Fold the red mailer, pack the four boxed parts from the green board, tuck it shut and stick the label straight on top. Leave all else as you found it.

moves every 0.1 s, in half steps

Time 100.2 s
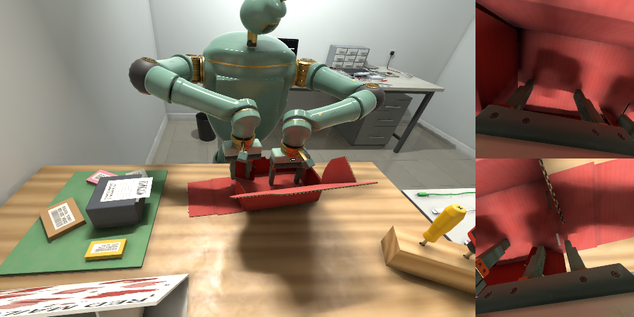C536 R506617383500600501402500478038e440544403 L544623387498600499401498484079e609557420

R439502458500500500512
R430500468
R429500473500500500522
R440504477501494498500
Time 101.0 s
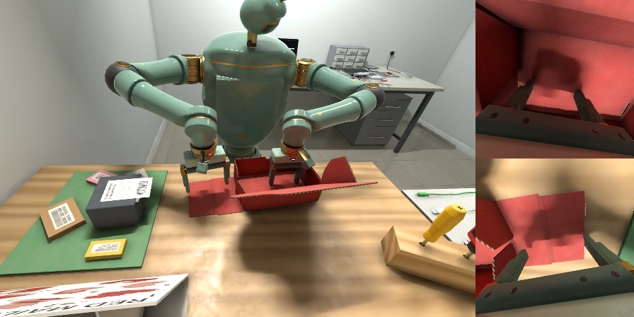C536 R481618372504600502405504468109e420549409 L544623387498600499401498484079e609557420

R471526485501492496500
R486524492501494498500
R497518497
R502514499
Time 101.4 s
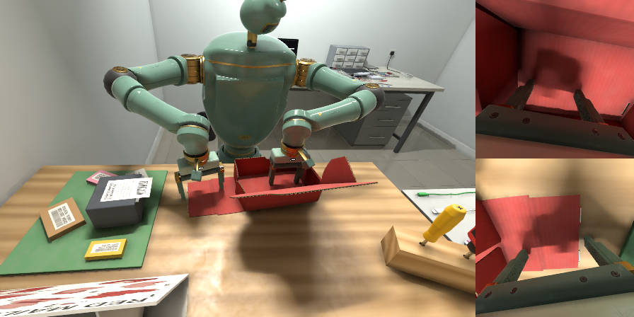C536 R479623371505600502407506465109e417553410 L544623387498600499401498484079e609557420

R502512499
R506508500
R512508501
R516506502
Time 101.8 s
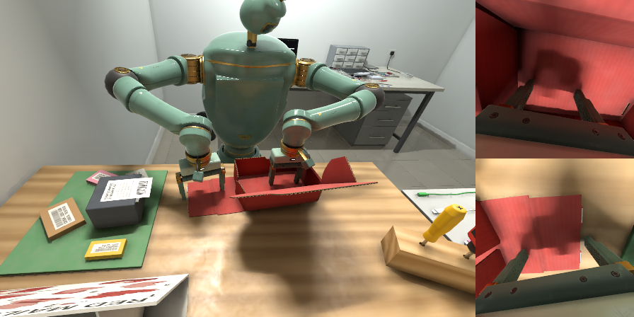C536 R479623371504600501406504465110e418553409 L544623387499600499401498484079e609558420

R519506505
hold
hold
hold
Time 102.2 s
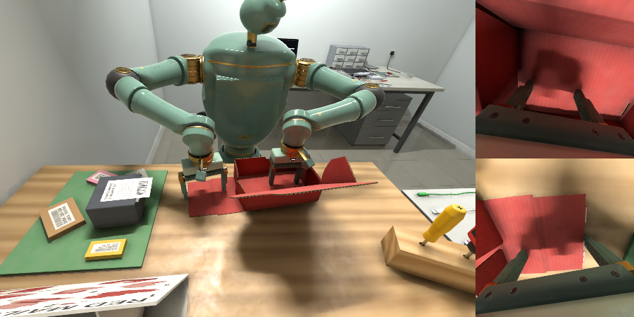C536 R481623371503600501406503465110e419553409 L544623387499600499401498484079e609558420

R512504501490500491500
R514502502477502487500
R512500503473500484500
R512498503473500484500
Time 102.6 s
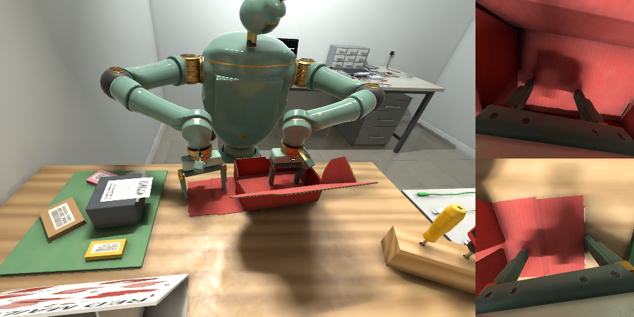C536 R481623371509598483406503466110e414554412 L544623387499600499401498484079e609558420

R513498499473506484500
R515496498477514487500
R517496490487526496500
R518494487496534505500
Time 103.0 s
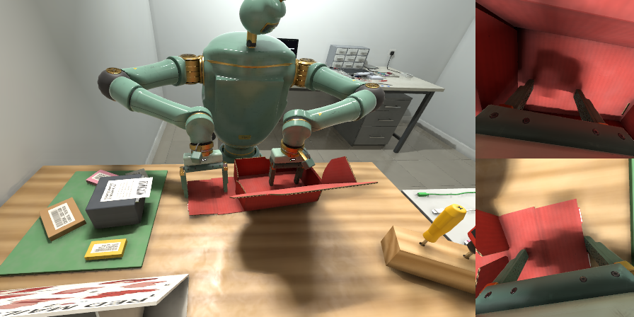C536 R482622369507594467402500480110e411555413 L544623387499600499401498484079e609558421

R517492492499524510500
R516492501498508514500
R517490505498500516500
R519486505500498515500
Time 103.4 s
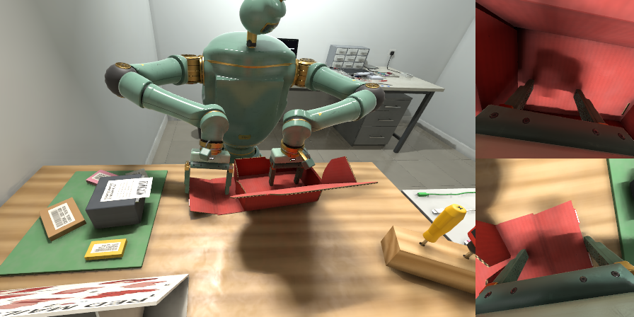C536 R483619368491593464402486488110e420550409 L544623387499600499401498484079e609557420

R523480507509498505500
R529474508519498493500
R531474509525496484500
R530478511529494479489
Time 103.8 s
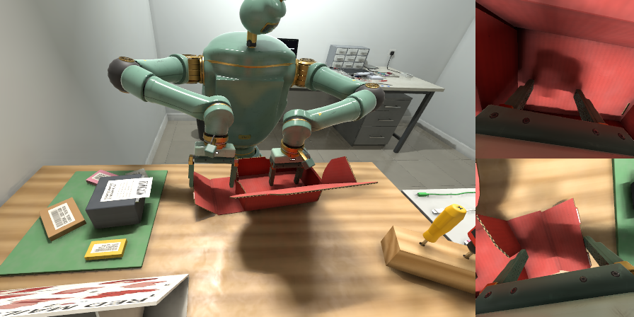C536 R486613370494597477402491484110e423546408 L544623387499600499401498484079e609558420

R526484512529494477500
R523490513529494477481
R514490510526494480500
R511486512526494482490
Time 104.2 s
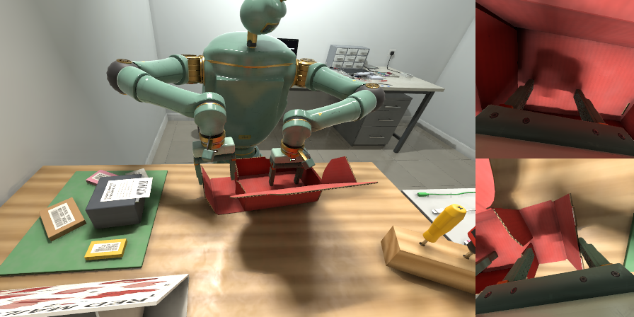C536 R490610372509600498402508479076e422547408 L544623387499600499401498484079e609557420

R526474512518496482500
R543464510509498484500
R553460511504500487500
R557462512503500488500
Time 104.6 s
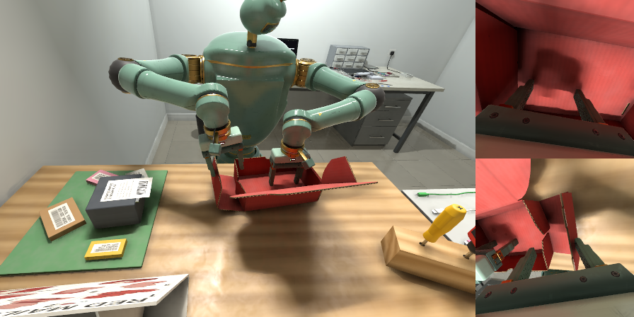C536 R499602375519598505404520479075e424546407 L544623387499600499401498484079e609557420

R559468513504500485500
R561474511504500478500
R561486511504500478500
R559500511504500480494
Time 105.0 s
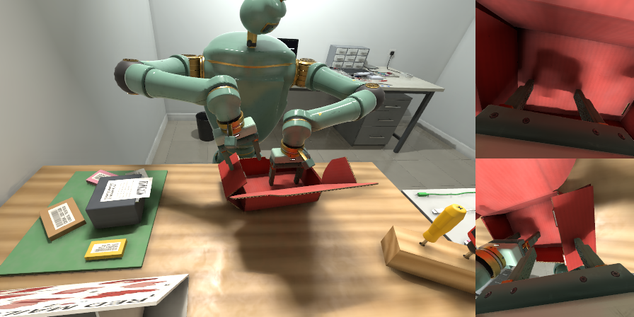C536 R512597378533594507408533480074e429546406 L544623387499600499401498484079e609558420

R545514509504500487500
R531518507
R516514502
hold
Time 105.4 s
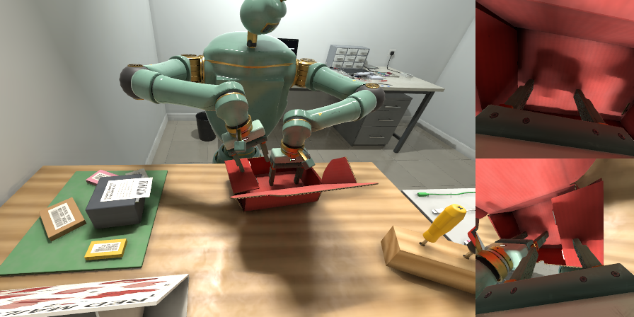C536 R518599379536593508409537480069e432549404 L544623387499600499401498484079e609557420

hold
R492508498499500502480
R485512496498500506460e495492503
R479514494499500510461
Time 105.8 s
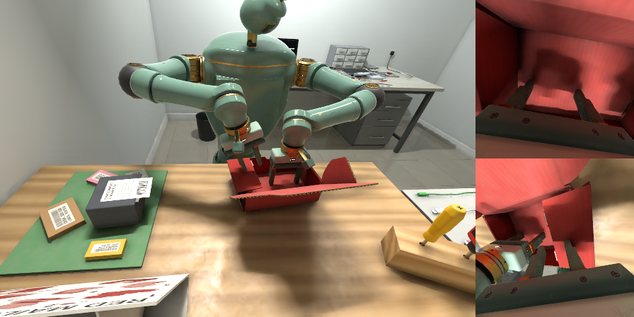C536 R516601379533594507408534480029e431549404 L544623387499600499401498484079e609557420

R479512492499500512472
R481512493497500518500
R481510495496500522492
R485508496494500527500
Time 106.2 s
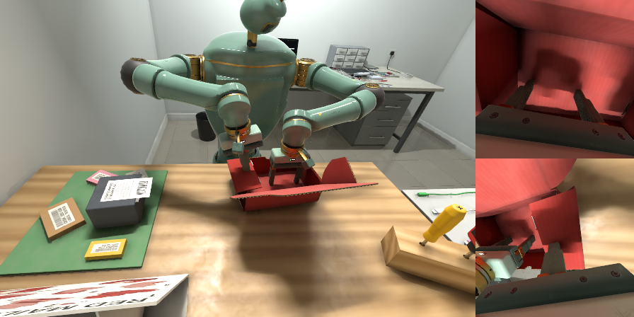C536 R511603378520598505404520479000e434545404 L544623387499600499401498484079e609557420

R488506497494500529500
R497504497495500517500
R499502498498500508507
R497502497496500515500
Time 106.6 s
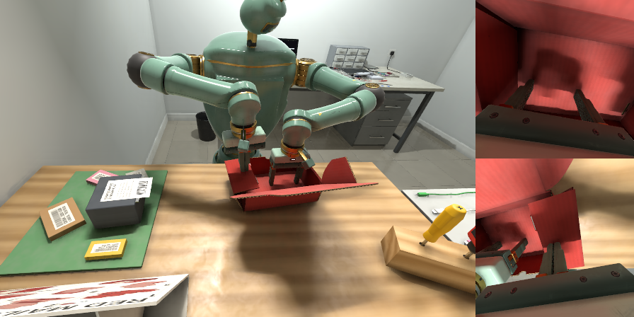C536 R510603377507600502403507479004e439541404 L544623387499600499401498484079e609557420

R497502497495500524526
R489500495497500518500
R479500494498500508523
R473502492499500502500
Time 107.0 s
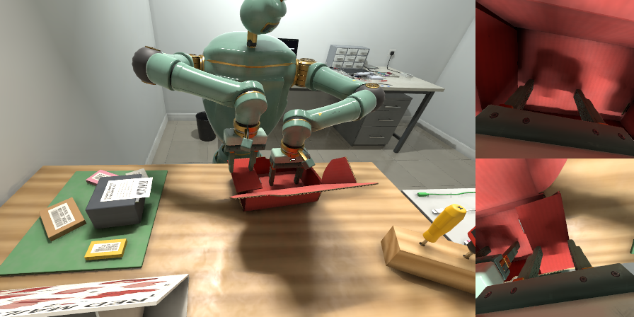C536 R507603377496600499402496479050e443538404 L544623387499600499401498484079e609557420

R473502492501500498524
R473502492502500494500
R477504493503500488500
R487508496506500479500
